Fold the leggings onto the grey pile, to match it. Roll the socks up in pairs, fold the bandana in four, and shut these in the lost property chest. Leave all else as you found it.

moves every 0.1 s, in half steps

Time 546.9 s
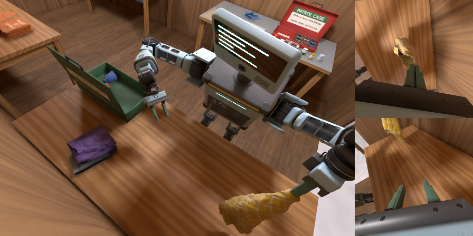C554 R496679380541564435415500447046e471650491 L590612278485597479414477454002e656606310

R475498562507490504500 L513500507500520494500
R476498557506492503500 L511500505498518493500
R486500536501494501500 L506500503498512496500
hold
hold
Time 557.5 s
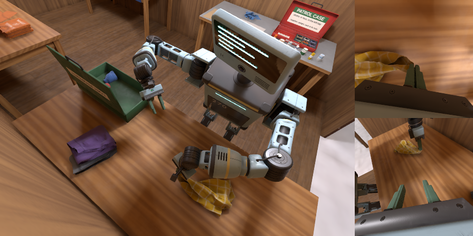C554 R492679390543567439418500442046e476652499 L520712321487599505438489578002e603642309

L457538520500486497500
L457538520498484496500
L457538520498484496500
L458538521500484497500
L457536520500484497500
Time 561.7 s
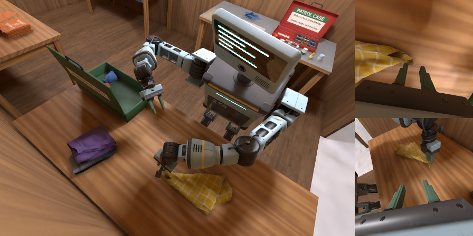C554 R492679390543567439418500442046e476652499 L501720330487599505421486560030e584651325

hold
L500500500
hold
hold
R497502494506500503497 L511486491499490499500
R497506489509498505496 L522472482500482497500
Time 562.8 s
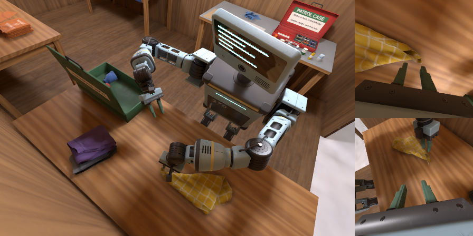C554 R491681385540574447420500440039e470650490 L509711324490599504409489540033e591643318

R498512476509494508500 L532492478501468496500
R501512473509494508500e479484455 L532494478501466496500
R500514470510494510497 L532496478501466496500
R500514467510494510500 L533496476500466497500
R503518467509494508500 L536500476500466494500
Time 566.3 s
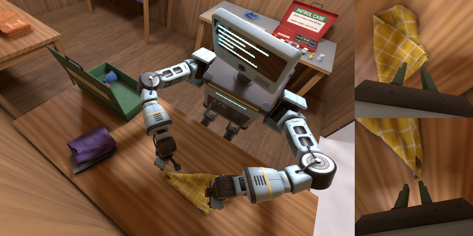C554 R502717331500600500443500418030e478644402 L560714291500600500486500401033e631631300

R492538503 L524554492500512500500
R494534503500500500507 L520546494500512500497
R497532503 L515540495499512499500
R496532502 L510536495500512500500e499510499
R497530500 L504532498500508500500e494508500
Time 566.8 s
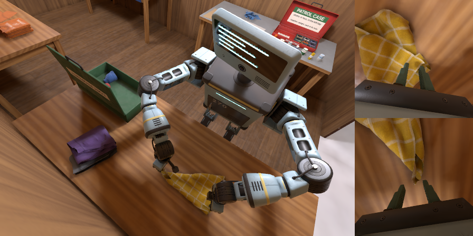C554 R500727332500600500443500418046e478649401 L565726289501600500475500403027e632636298

R500526500 L500526500e496514499
R501524499 L500522500e496514499
R501524501 L501522501
R500522500 L500516500
R500518500 L500512500
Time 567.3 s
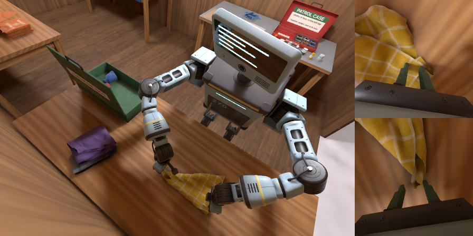C554 R500733332500600500443500418046e478653401 L565732289501600500474500403027e631640298

R500512500 L500508500
hold
L500500500
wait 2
R500502500 L500502500
L500504500
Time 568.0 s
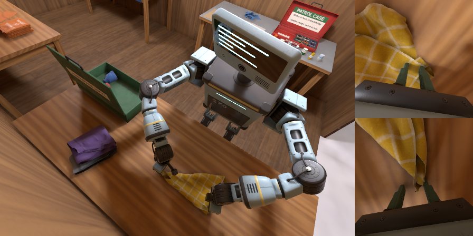C554 R500735332500600500443500418046e478654400 L565733289501600500474500403027e631640298

R500504500 L500506500
L500506500
R500504500 L500506500
L500506500
R500502500 L500506500
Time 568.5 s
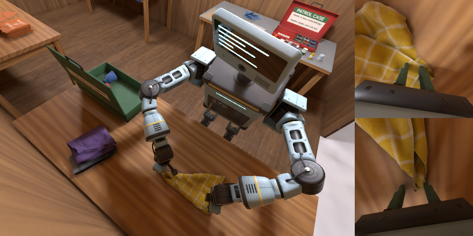C554 R500735332500600500443500418046e479655400 L565735289501600500474500403027e630641298

R500502500 L500506500
hold
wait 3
R500502500500500500492 L500506500500500500496
hold
L500506500500500500497
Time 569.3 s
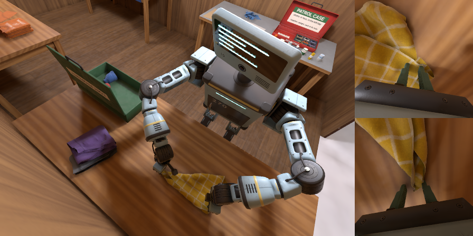C554 R500736332500600500443500418038e478655400 L565735289501600500474500403021e630641298

hold
R499504499500500500492 L501504499500500500497
hold
hold
L500506500
R500504500500500500492 L500506500500500500495
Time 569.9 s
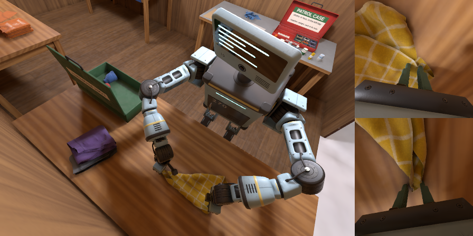C554 R500736332499600500443499418030e478655400 L565735289501600500474500403019e630641298

hold
hold
L501504499
R500504500501500499493 L501504499500500500495
hold
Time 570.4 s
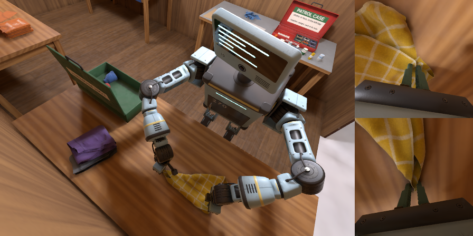C554 R500736332500600499443499418016e478655401 L565735289500600500474500403010e630641298

R500506500501500499497 L500506500
hold
R500504503500500500496 L501506499500500500497
L501504499
R500506500501500501497
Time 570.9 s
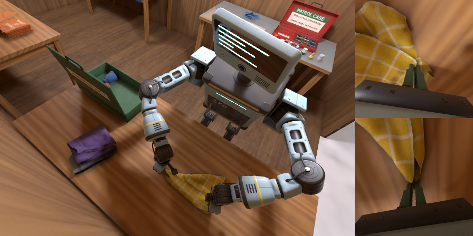C554 R500736332500600499443499418003e478655401 L565735289500600500474500403005e630641298

L500506500
R500506500501500499495 L500506500500500500495
R500504500
hold
R500506500
hold
L501504499
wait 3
R500500500 L501500499
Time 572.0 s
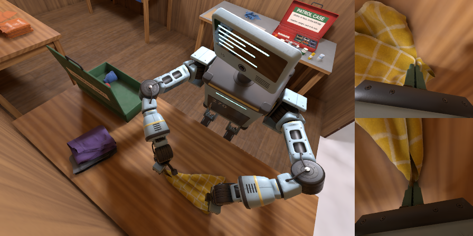C554 R500736332500600500443500418002e478655401 L564735289500600500474500403002e630641298

R500494500 L501494499
R500486500 L501486499500502500500
R501480501 L500480500500504500500
R503474503 L500474503500506500500
R502468504 L502470504500508500500
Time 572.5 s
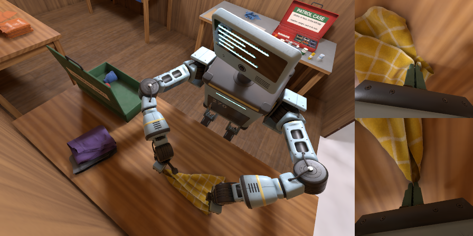C554 R501732332500600500443500418002e478653401 L565731289500600500472500404002e632639298

R502462504 L501462501500508500500
R503458506 L501458501500506500500
R506454508 L503452503500506500500
R506454508 L503454506501506499500
R504468504e500478500 L501470501501504499500
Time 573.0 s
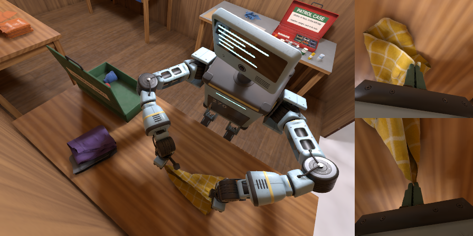C554 R502720334500600500443500418002e476647404 L565719290500600500466500406002e635633299

L500490500
hold
hold
hold
R505476510 L506476508500504500500
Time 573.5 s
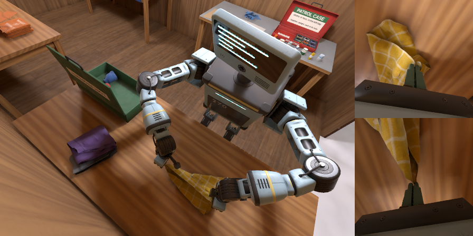C554 R502719334500600500443500418002e476645404 L565718290501600500465500406002e635633299

R511450518 L512452517499508501500
R513436521 L515440519499510501500
R512442522501500501500 L515444519500510500500
R511442518e499464513 L510444515503510500500e519466509
R509444514e500464511 L509446511501510499500e517472508
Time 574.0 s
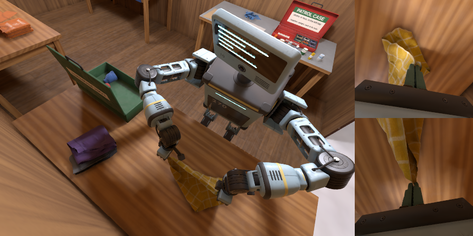C554 R505704339499600500443500418002e474638408 L569703295500600500457500410002e642624300

R506444511 L506446508500510500500e516478507
R504446507 L504448507500510500500e516480507
R501446501 L501446501500506500500e510476510
R499446499499502501500 L499448499499502501500e507476510
R499446499 L499446499
